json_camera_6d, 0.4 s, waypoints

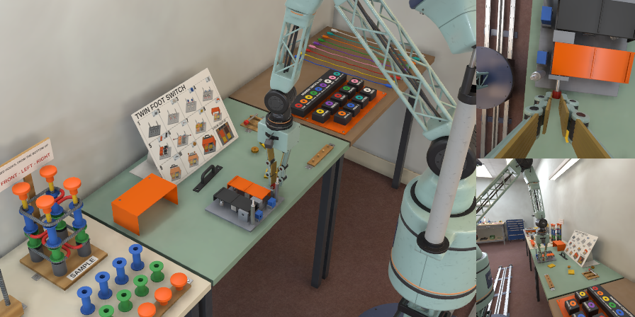R 132 76 2253, -1 80 59, -81 -36 47, 16. Base. Camera 1443, 1 -81 -59
{"arm": {"position": [0.132, 0.076, 2.253], "rotation": [-0.593, 0.476, -0.650, -0.805, -0.357, 0.473], "gripper": 0.016}, "base": [0.000, 0.000, 0.000]}

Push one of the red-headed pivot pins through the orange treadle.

{"arm": {"position": [0.121, 0.087, 2.239], "rotation": [-0.593, 0.471, -0.653, -0.805, -0.358, 0.473], "gripper": 0.000}, "base": [0.000, 0.000, 0.000]}
